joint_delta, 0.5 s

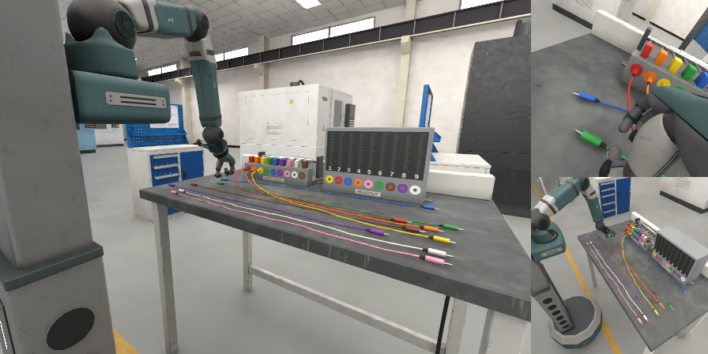R joints -17 63 106 -30 27, 581 194 38, 2 29 -96, 100 -7 0, 11, tips 18 28 107, 17 66 107, 6 43 74. Torso joints 820. Base. Camera -201 -573 260, 81 56 -20, 57 -82 0

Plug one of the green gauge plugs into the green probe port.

R484552443505500501t500500500i500500500m500500499 B500500500
